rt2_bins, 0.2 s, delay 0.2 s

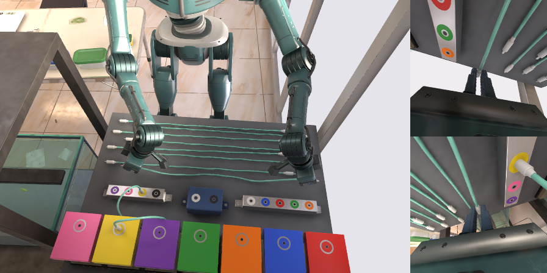R 555 -154 55, 3 -49 -87, 99 -10 9, 10. L 569 435 66, 4 47 -88, -100 -3 -7, 10. Base. Camera 945 133 881, -53 -4 -85, -7 100 -1

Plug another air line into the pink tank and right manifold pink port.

0 130 131 144 145 114 112 255 132 107 149 104 119 138 255 128 128 128
